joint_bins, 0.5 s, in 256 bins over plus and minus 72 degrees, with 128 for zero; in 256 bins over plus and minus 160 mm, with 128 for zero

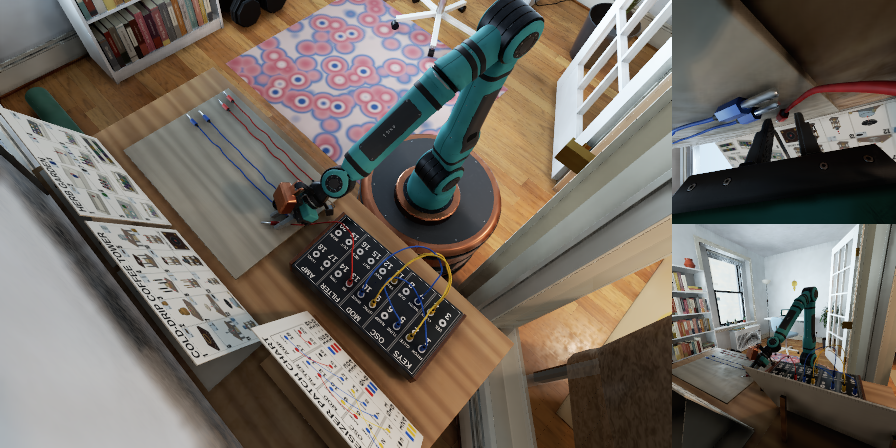R joints 21 -4 134 -111 11 119, 637 -265 29, 68 -45 -58, 55 83 0, 29. Base. Camera 1005 149 1113, -39 -23 -89, -60 79 6

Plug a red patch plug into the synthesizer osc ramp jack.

128 129 129 122 129 134 68 128 128 128
